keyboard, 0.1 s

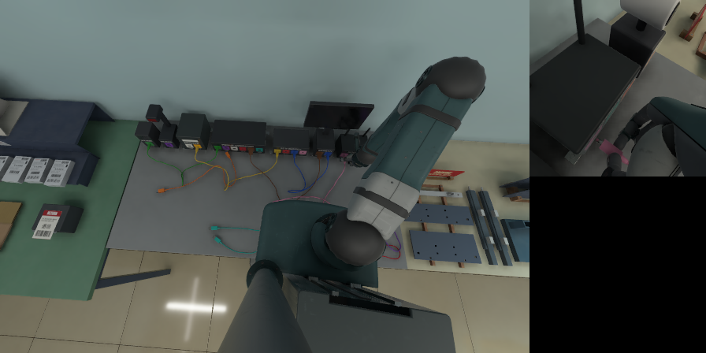R 377 874 416, -47 83 29, 87 49 2, 1, tips 18 34 106, 19 56 108, 6 45 63. Base. Head 9 69. Camera 903, 0 93 36, 100 0 0

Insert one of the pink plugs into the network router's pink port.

> w1 x1
